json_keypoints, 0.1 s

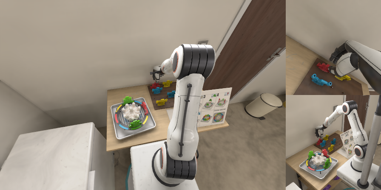R 729 -118 946, 6 1 -100, 100 0 6, 21, tips 21 45 177, 33 88 178, 9 88 178, -14 57 94, -30 55 84. Base. Camera 17 142 1635, 62 -12 -77, -18 -98 0
{"arm": {"points": [722.6, -118.2, 1065.8, 708.8, -117.6, 944.9, 749.9, -117.6, 947.2], "thumb": [21.3, 45.3, 176.6], "index": [33.5, 88.0, 178.2], "middle": [9.1, 87.6, 177.9], "ring": [-14.3, 57.4, 93.9], "little": [-30.1, 55.3, 84.5]}, "base": [0.0, 0.0, 0.000]}

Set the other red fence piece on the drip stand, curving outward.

{"arm": {"points": [722.4, -119.0, 1058.9, 710.4, -118.4, 938.1, 748.0, -118.4, 940.2], "thumb": [21.3, 48.3, 176.6], "index": [33.5, 85.0, 178.2], "middle": [9.1, 84.6, 177.8], "ring": [-14.4, 57.4, 93.5], "little": [-30.4, 55.0, 84.3]}}
